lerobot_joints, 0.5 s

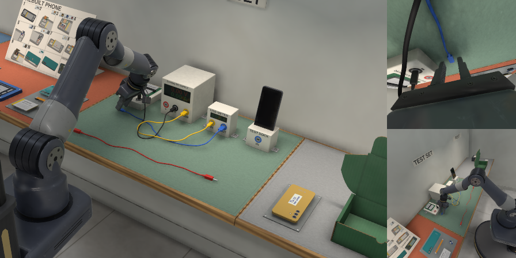R joints 2 55 64 34 60 -98, 643 87 26, 10 49 -87, -98 20 -1, 31. Torso joints 421. Base. Camera -783 -755 910, 80 31 -51, 39 -92 7
{"j1.pos": 2.3, "j2.pos": 54.9, "j3.pos": 64.3, "j4.pos": 34.3, "j5.pos": 60.1, "j6.pos": -98.4, "grip.pos": 28, "t1.pos": 421.4, "forward.pos": 0.0, "left.pos": 0.0, "turn_left.pos": 0.0}

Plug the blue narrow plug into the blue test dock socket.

{"j1.pos": 2.3, "j2.pos": 55.8, "j3.pos": 64.6, "j4.pos": 34.9, "j5.pos": 59.2, "j6.pos": -99.0, "grip.pos": 28, "t1.pos": 421.4, "forward.pos": 0.1, "left.pos": 0.0, "turn_left.pos": 0.0}
